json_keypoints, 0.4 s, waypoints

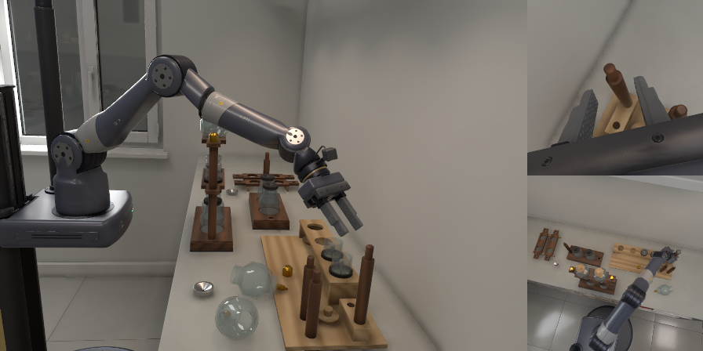R 720 -372 1070, 47 -60 -65, -78 -63 1, 44. Base. Camera 447 -1131 1399, 11 95 -28, 99 -10 5
{"arm": {"points": [663.7, -300.5, 1147.3, 745.3, -352.1, 1069.3, 695.6, -392.1, 1069.9]}, "base": [0.0, 0.0, 0.000]}

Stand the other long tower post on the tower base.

{"arm": {"points": [694.5, -334.2, 1110.7, 777.2, -385.5, 1033.7, 727.9, -425.9, 1034.0]}, "base": [-0.1, -0.2, 0.000]}
